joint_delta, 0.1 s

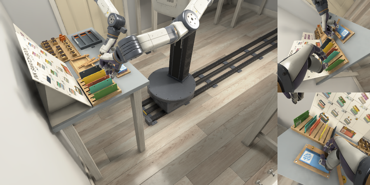R joints 94 19 -110 94 55 -61 106, 605 8 844, -1 24 -97, 98 -20 -6, 4, tips 19 32 107, 20 58 108, 6 45 63, -10 43 56, -22 42 51. L joints 79 17 -45 29 93 -89 -101, 731 169 937, 28 -17 -94, 23 97 -11, 13, tips 15 -33 124, 23 -61 125, 6 -61 125, -10 -40 66, -22 -39 60. Torso joints 622. Base. Camera 1072 717 1467, -46 -51 -72, -69 72 -6

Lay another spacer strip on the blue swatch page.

R500500500500500500500496t500502499i500498499m500500501r500499500l501499501 L458506500603488531573496t501496499i500502499m500502499r500500500l500500500 B500500500
